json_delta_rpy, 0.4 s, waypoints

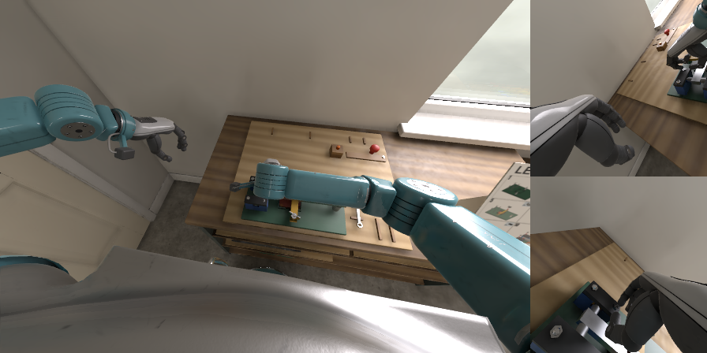R 424 48 78, 0 0 -100, 100 1 0, 5, tips 18 33 107, 18 63 108, 7 43 74. L 411 321 199, 0 0 -100, -94 34 0, 33, tips 15 -23 124, 23 -70 126, 7 -71 126. Base. Camera 130 13 587, 53 9 -85, 17 -99 0

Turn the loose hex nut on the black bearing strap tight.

{"right": {"position": {"x": 12.4, "y": 13.7, "z": -0.2}, "rotation": {"roll": 0.1, "pitch": 0.2, "yaw": 0.0}, "grip": 0.05, "thumb": {"thumb_x": -0.4, "thumb_y": 0.0, "thumb_z": -0.2}, "index": {"index_x": 0.0, "index_y": -1.9, "index_z": -0.6}, "middle": {"middle_x": 0.0, "middle_y": 0.0, "middle_z": 0.1}}, "left": {"position": {"x": -0.2, "y": -0.6, "z": 0.2}, "rotation": {"roll": 0.1, "pitch": 0.0, "yaw": 0.0}, "thumb": {"thumb_x": -0.1, "thumb_y": 0.3, "thumb_z": 0.0}, "index": {"index_x": 0.0, "index_y": 0.1, "index_z": 0.0}, "middle": {"middle_x": 0.0, "middle_y": -0.2, "middle_z": 0.0}}, "base": {"forward": -0.1, "left": -0.3, "turn_left": 0.0}}
